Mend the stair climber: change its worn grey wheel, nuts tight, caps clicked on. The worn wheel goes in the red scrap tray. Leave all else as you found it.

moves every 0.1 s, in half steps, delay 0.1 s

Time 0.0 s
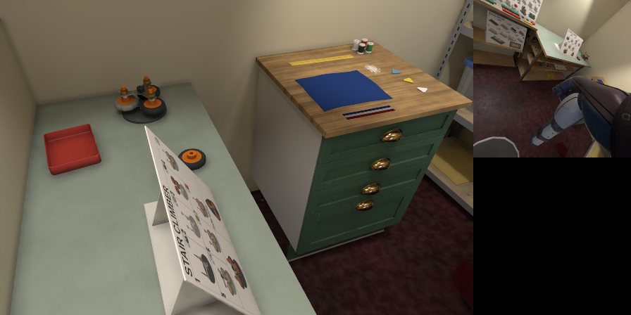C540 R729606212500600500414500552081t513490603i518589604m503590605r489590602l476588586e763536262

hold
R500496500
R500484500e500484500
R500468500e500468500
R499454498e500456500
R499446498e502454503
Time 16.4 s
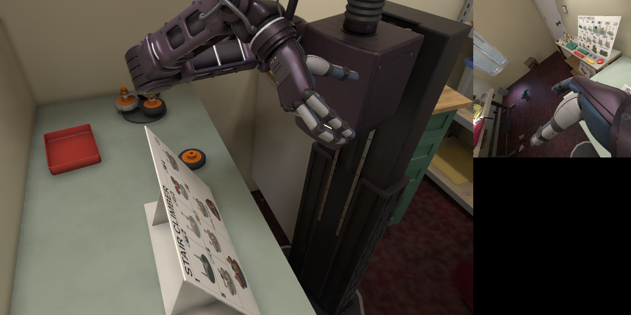C540 R532559348592539491476536410081t513489603i520589604m506590605r491534556l482532550e457578406

R397546500490528468500e503628577
R395560507491532473500e514620585
R396572514492534477500e525612592
R399586523496536481500e534604599
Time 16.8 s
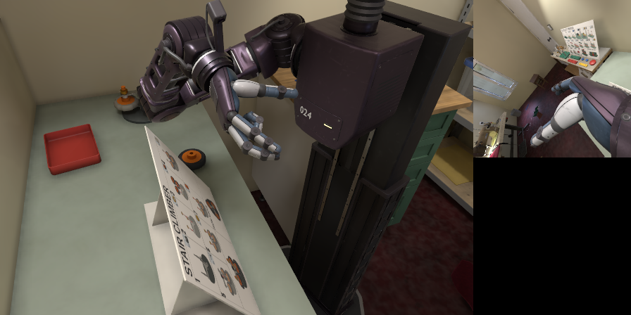C540 R510567347594516471467535412081t513489603i520589604m506590605r491534556l482532550e458604421

R401598534502538485500e545594608
R408606544506538489500e552580612
R417612555510538493500e559566617
R427616565514536498500e562550617
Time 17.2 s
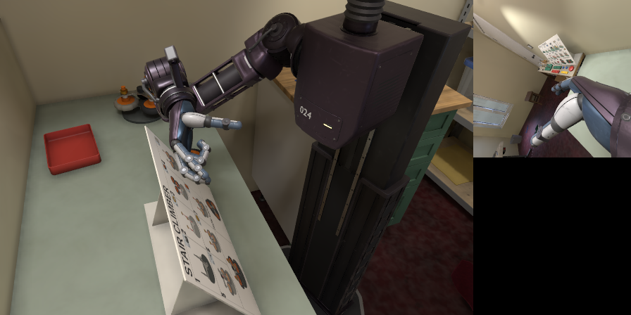C540 R489585353585506447450539423081t513489603i520589604m506590605r491534556l482532550e466623442

R438616574518534502500e566534619
R446616583522532507500e566518619
R458612590526530511500e566502616
R471606595529524514500e564486610
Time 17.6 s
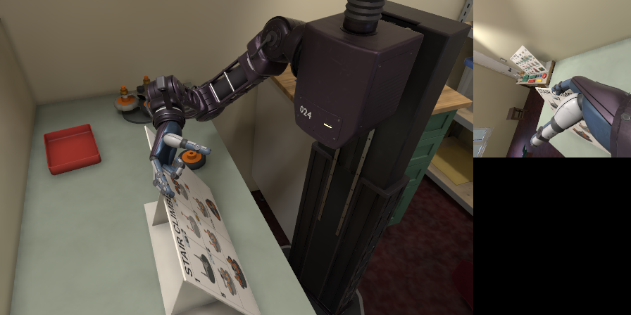C540 R475609368570513430433547442081t513489603i520589604m506590605r491534556l482532550e480630465

R479616601538520511500m493506499
R495504494500500497500t500501500i494502499m487506499
Ri496500500m485504500
Ri496501500m485505500
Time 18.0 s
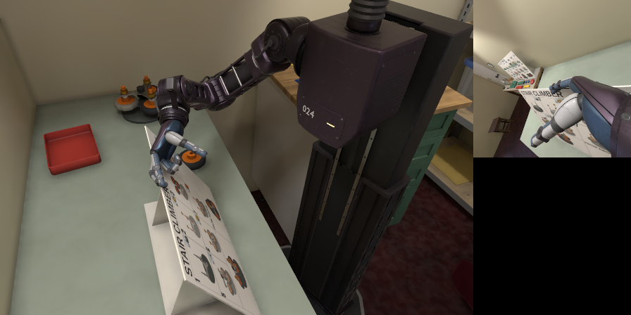C540 R472614375562521424424540449081t513490603i525586605m516584605r491534556l482532550e485630475

Ri497502500m486507499
Rm486508499
Rm485508499
R497510497t500499500i499502499m484510498
